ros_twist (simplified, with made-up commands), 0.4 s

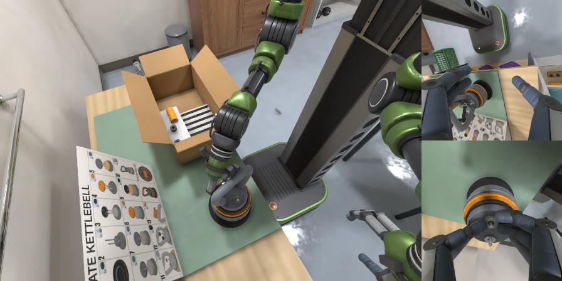R 466 114 145, -5 18 -98, -91 -41 -3, 12, tips 0 -15 129, 12 13 131, -12 15 132. L 264 391 263, -15 -40 -90, 30 85 -43, 70, tips 0 44 145, 12 -43 147, -12 -43 147. Base. Camera 575 333 776, -18 -52 -83, -92 40 -5

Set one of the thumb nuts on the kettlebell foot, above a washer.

right_twist: {linear: {x: 0.015, y: -0.050, z: 0.051}, angular: {x: 0.00, y: 0.00, z: 0.00}}
right_gripper: {position: 0.032}
right_thumb: {thumb_x: 0.000, thumb_y: -0.023, thumb_z: 0.003}
right_index: {index_x: 0.000, index_y: 0.024, index_z: 0.000}
right_middle: {middle_x: 0.000, middle_y: 0.022, middle_z: 0.001}
left_twist: {linear: {x: 0.000, y: 0.000, z: 0.000}, angular: {x: 0.00, y: 0.00, z: 0.00}}
left_gripper: {position: 0.070}
left_thumb: {thumb_x: 0.000, thumb_y: 0.000, thumb_z: 0.000}
left_index: {index_x: 0.000, index_y: 0.000, index_z: 0.000}
left_middle: {middle_x: 0.000, middle_y: 0.000, middle_z: 0.000}
cmd_vel: {linear: {x: 0.000, y: 0.000}, angular: {z: 0.000}}
